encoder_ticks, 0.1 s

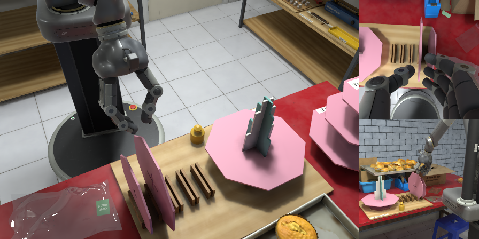R joints -19 12 -7 120 -3 23 83, 614 122 274, 46 9 -88, 19 -98 0, 18, tips 0 -21 176, 30 20 178, 0 20 178, -30 19 178. Torso joints 749. Camera 1103 87 789, -65 18 -74, 26 97 0
1830,2189,1968,3416,2015,2307,2995,18,0,-21,176,30,20,178,0,20,178,-30,19,178,749

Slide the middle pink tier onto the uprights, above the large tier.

1817,2199,1956,3413,1997,2296,3016,18,0,-22,176,30,20,178,0,19,178,-30,19,178,749
